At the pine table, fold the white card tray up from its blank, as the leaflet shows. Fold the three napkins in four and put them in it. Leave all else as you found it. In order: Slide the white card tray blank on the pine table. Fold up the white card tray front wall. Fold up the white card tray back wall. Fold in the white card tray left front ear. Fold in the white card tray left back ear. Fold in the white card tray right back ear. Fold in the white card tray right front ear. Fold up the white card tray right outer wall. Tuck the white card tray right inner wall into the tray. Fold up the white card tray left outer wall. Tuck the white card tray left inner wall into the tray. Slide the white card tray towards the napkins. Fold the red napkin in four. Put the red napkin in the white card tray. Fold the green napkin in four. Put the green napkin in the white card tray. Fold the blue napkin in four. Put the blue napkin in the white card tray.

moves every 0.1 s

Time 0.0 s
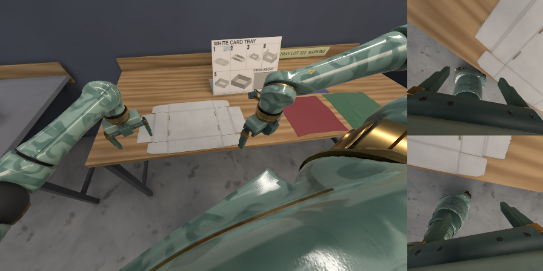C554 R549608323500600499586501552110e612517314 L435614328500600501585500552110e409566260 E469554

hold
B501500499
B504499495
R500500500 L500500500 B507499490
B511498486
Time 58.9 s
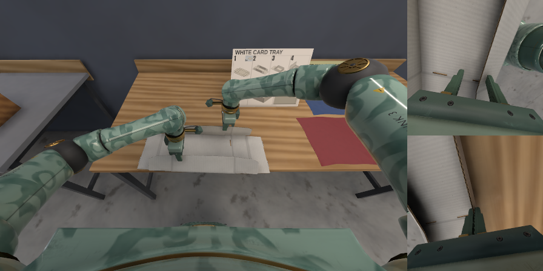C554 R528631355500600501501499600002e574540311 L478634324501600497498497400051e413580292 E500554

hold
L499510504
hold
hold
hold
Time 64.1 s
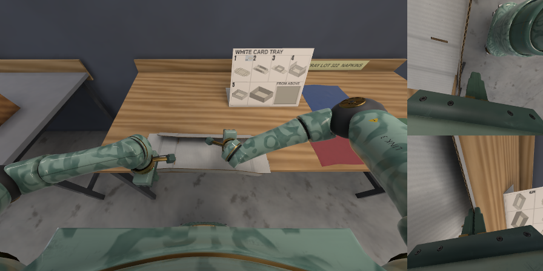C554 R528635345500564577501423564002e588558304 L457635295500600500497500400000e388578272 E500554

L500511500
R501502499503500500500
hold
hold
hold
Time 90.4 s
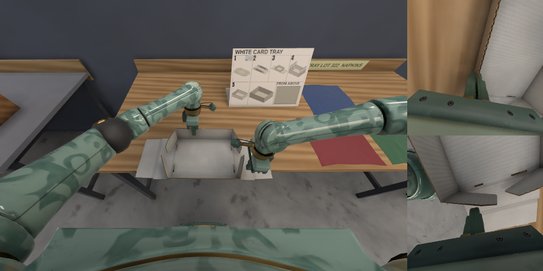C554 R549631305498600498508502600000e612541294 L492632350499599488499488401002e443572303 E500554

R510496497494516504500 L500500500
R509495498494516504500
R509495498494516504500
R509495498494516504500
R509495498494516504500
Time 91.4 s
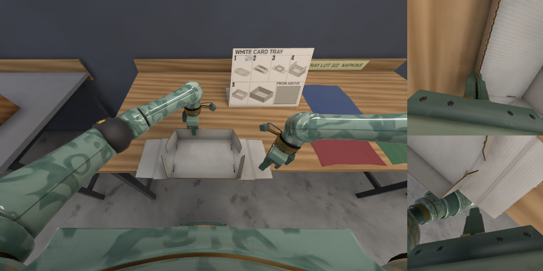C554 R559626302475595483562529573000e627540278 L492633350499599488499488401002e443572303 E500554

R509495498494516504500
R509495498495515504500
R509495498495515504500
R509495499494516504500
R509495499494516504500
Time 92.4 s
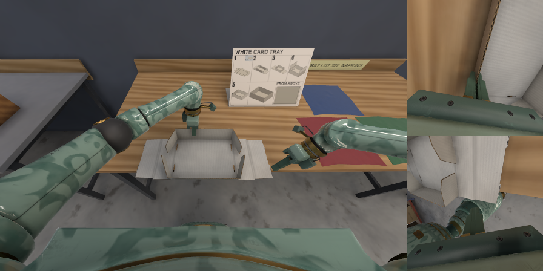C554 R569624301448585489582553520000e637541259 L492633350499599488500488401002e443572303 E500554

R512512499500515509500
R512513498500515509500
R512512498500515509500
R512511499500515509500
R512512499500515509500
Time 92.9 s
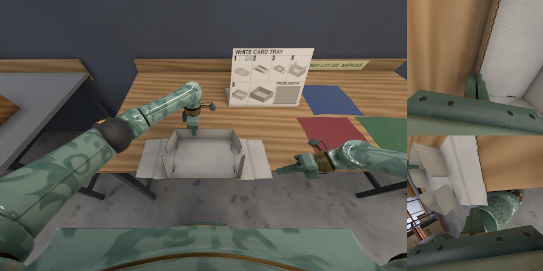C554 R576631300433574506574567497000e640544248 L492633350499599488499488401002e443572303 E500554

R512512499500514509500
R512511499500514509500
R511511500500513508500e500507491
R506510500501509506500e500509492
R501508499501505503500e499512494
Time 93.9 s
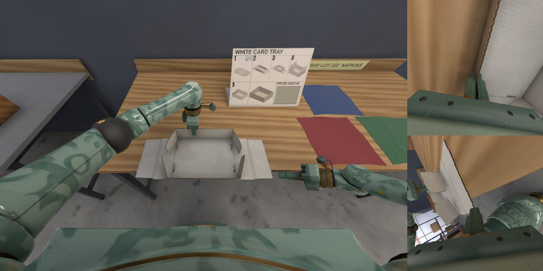C554 R580641300424560526556580481000e639554240 L492632350499599488499488401002e443572303 E500554

R500505499501503502500e498511492
R499506499501502502500e498510493
R500504500500501502500e498507496
R500501500500501501500
hold
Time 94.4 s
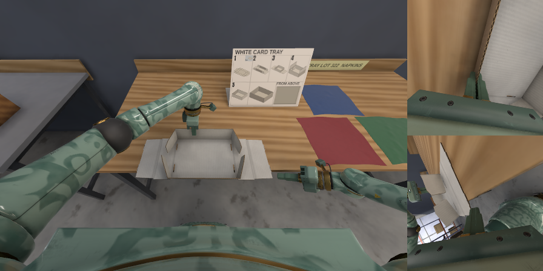C554 R580643300423557529553582480000e638558237 L492633350499599488499488401002e443572303 E500554

hold
R496507498
R493513497e495517496
R490512499e495517494
R489508500e495514496
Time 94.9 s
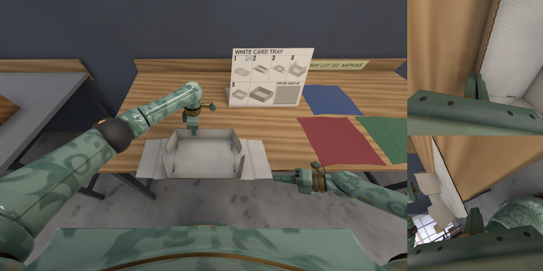C554 R577647299423557529553582480000e637563235 L492633350499599488499488401002e443572303 E500554

R490502501e497508497
R491496501e499502498
R493489500e502496498
R496483500e504490497
R495479500e505486498
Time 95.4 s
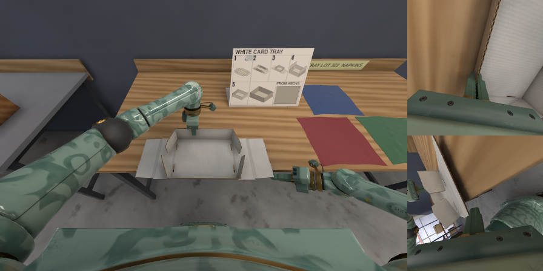C554 R573643299423557529554582479000e637563234 L492632350499599488499488401002e443572303 E500554

R493476501500499500500e505485501
R490475504500498501500e504487504
R487475507501496502500
R483478510501494503500
R480482512501493503500
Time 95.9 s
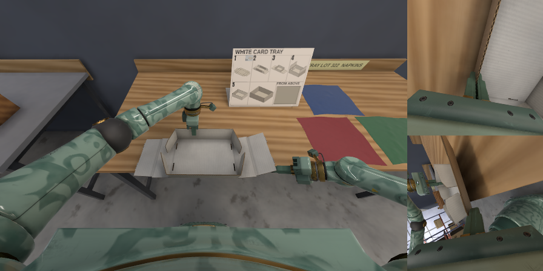C554 R567630303420555524553583484000e638558236 L491632350499599488499488401002e443572303 E500554

R477487517501493502500 L500499499500500500500
R474492521500492503500
R474499522500491504500 L501500499
R474503521501492504500
R478504517501494503500
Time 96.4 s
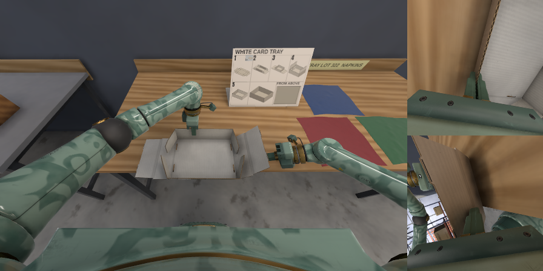C554 R553628314414550511550586493000e631573246 L492632350499599488499488401002e443572303 E500554

R483504512501496502500
R490503507501498501500
R496501502500499500500
hold
hold
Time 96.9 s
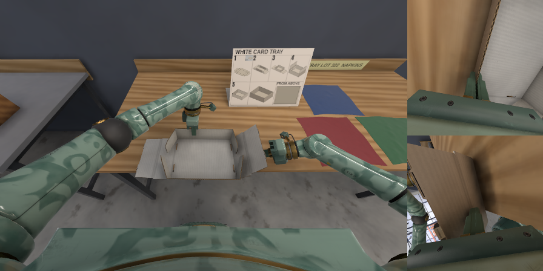C554 R550629316413549508549587495000e628578250 L492632350499599488499488401002e443572303 E500554

R495502504500499501500
R491503509500497501500
R488503510500496502500
R487502509500496502500 L501500499501500500500
R486503507500497501500 L501499498502501499500
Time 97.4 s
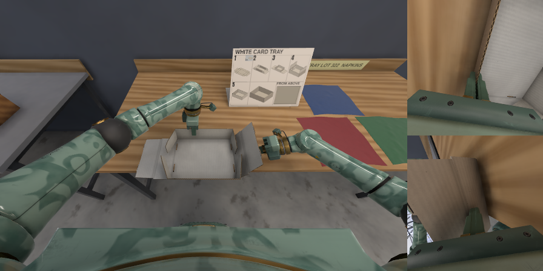C554 R544631321412547502547588498000e623582256 L492632350499599490500490401002e442572303 E500554

R486501506501498500500 L501499498502500499500
R488500504 L501499498503500499500
R490501501 L502499497503500499500
R493501500 L501499497503500499500
R495500500 L501500498
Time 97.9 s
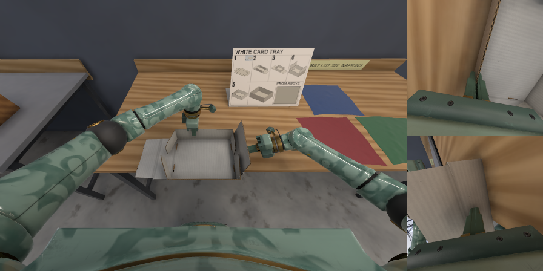C554 R540631322412547501547588500000e620585259 L491632349499600495500495400002e439574302 E500554

L501500499501501499500
hold
hold
R499499500500501503510
R499498500500501506520
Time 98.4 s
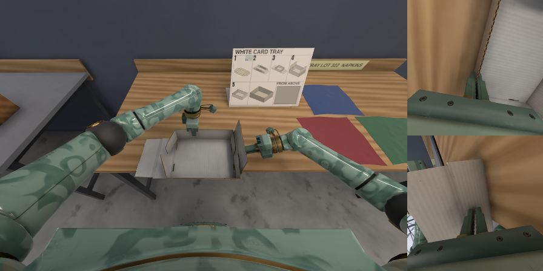C554 R539631322411546501546589499006e619585259 L492632349500600496499496400002e439574302 E500554

R500496499500500506500
R500495499500500505512
R498493500
R496492500500500501511 L500501500500499501500
R494492499500500498500
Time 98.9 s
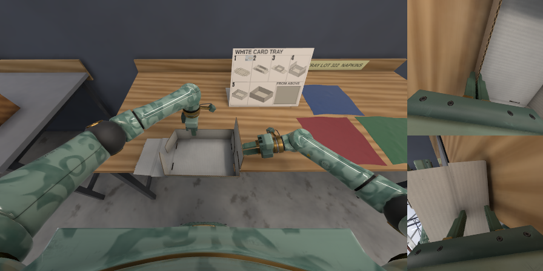C554 R538628322408540501540592499041e619586258 L492632349502600494498494400002e438574302 E500554

R490492500500500496509
R488492501500500494500 L501503499
R486492501500500491505
R485492502500500487500
R485494502500500484504
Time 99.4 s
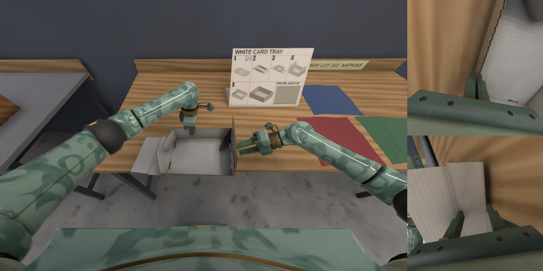C554 R536626322416555500555584500052e621581262 L489631350500600494497494400003e438573302 E500554

R484496503500501483500
R484499503499502483500
R487501501499501482500
R487502502500500483500
R487503502500500484500
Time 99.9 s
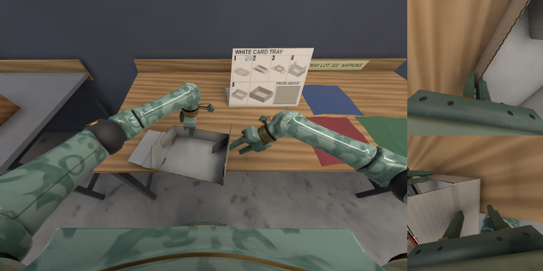C554 R534626322440580500580560499053e620575272 L488631350497600496496496400006e438573303 E500554

R487503502500501485500
R487503503500501488503
R487502503500501492503
R487501503500501497500
R488500504501501500503
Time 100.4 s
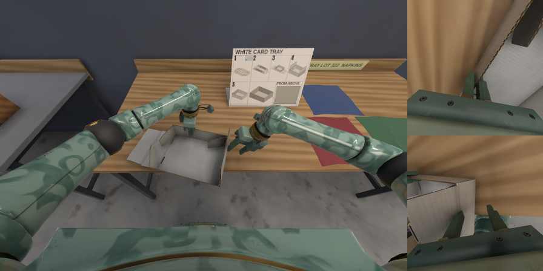C554 R534627321459591499591541500052e616573279 L488632351495600498497497400007e438573302 E500554

hold
hold
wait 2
R495503503500501508500
R502505503501501513500
R505505502501501515500
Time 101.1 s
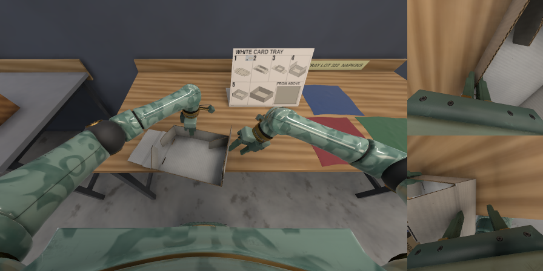C554 R535628322454589499589546500053e618573275 L489632350496600498497497400006e438573302 E500554

R505505501501501516500
R505505501501501517500
R508505500500501516500
R511504500500501516500
R513504499500500516500
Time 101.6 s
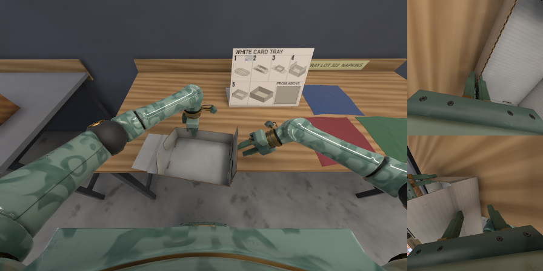C554 R540630322428569501569572499055e623577265 L492632349498600495496495400004e439574302 E500554

R514504499501500515500
R515503499501500514500
R517502499500500512500
R518502499500499511500
R520501499501500511500
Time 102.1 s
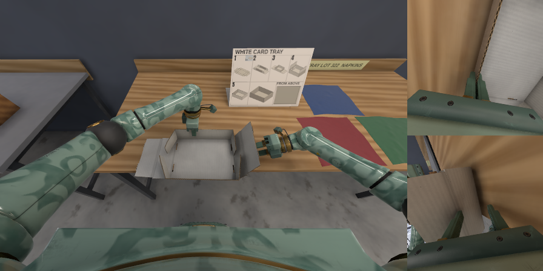C554 R549632322413548501548587499055e623580258 L492632349499600495498495400002e439574302 E500554

R520500499501500510500
R520499499500500508500
R518498499500500507500
R517495500501500506500e498504496
R516494499500500506500e496507496
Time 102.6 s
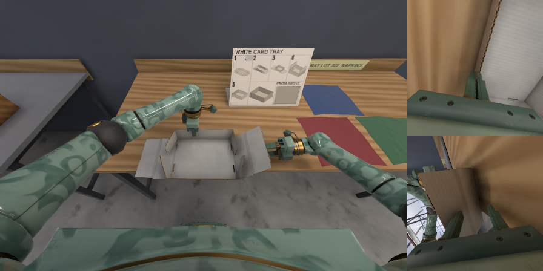C554 R560631322406534501534594500055e623583255 L492632349499600496499496400002e439574302 E500554

R513493499500500507500e496507497
R510493499500500506500e497505499
R508494499500499504500e497504500
R506496499500500503500e497504500
hold
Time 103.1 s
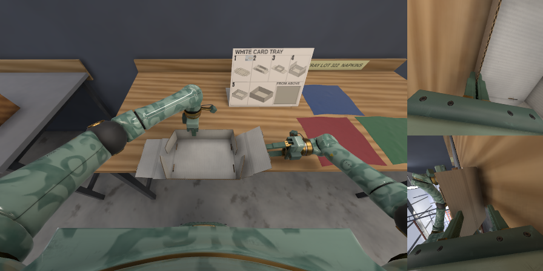C554 R565628322403524501524597500055e621585254 L492632349499600496499496400002e439574302 E500554

R500499500
hold
hold
R492502499500500501507e494507499
R486504499500500502509e489513498
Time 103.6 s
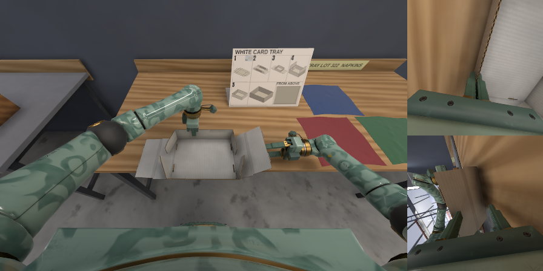C554 R564628322403524501524597499061e620587254 L492632349499600496499496400002e439574302 E500554

R485499500e492511497
R487493500e496507496
R484490499e496506495 L500500500
R480488499e494507496
R475488500e493507498
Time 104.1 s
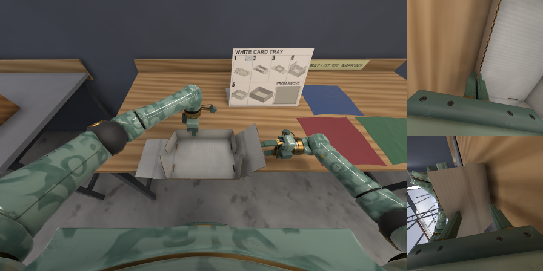C554 R554624322403523502523597499064e616591252 L492632349499600495499495400002e439574302 E500554

R471488501e494506500
R469488500
R469489500500500499500
R476493500500500493500
R485497500500500487500
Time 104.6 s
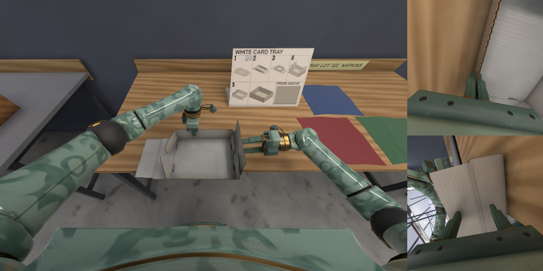C554 R539619322405530501530595499064e614593253 L492632349499600495499495400002e439574302 E500554

R492499500500500488500
R496500500500500492500
R498500500500500496500
hold
hold
